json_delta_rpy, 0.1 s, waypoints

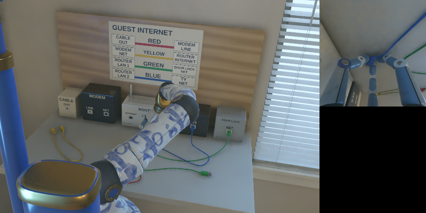R 648 -18 18, 6 29 -95, -87 49 10, 21, tips 0 -19 147, 16 10 146, -16 9 147. Base. Camera -609 -237 848, 87 12 -47, 16 -99 4

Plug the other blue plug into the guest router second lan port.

{"arm": {"position": {"x": -0.3, "y": -0.4, "z": -0.2}, "rotation": {"roll": 0.1, "pitch": -0.1, "yaw": 0.0}, "grip": 0.09, "thumb": {"thumb_x": 0.0, "thumb_y": 3.7, "thumb_z": -0.1}, "index": {"index_x": -3.0, "index_y": -3.0, "index_z": 1.0}, "middle": {"middle_x": 3.8, "middle_y": -2.3, "middle_z": -0.1}}}
